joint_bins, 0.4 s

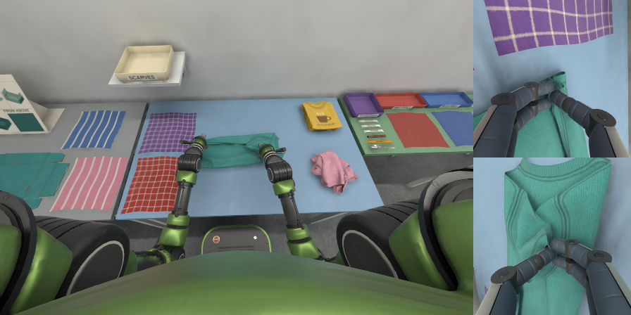R joints -10 -18 120 5 -29 168, 517 -149 800, 54 3 -84, -80 -28 -53, 0, tips 0 -4 143, 12 6 145, -12 6 145. L joints -9 -9 109 5 -25 161, 587 157 793, 60 5 -80, 76 -34 55, 0, tips 0 6 142, 12 -7 145, -12 -6 145. Torso joints 544. Base. Camera 97 -3 1531, 48 -2 -88, -4 -100 0

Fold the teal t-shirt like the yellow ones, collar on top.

129 130 132 132 113 125 0 128 118 132 128 136 131 128 136 131 129 130 132 132 113 125 0 128 136 132 128 121 131 128 121 131 128 128 128 128
